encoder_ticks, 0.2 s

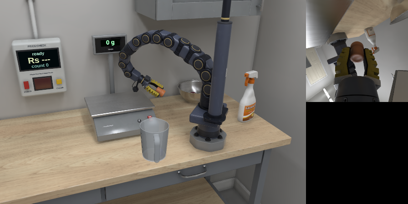R joints 11 21 -4 17 -14 35 15, 302 -114 159, -83 -21 -52, -5 -89 45, 30. Camera -245 1134 721, 38 -82 -42, -91 -42 1
2171,2289,2004,2236,1887,2450,2218,30

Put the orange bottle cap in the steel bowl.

2232,2289,2011,2245,1830,2436,2186,20
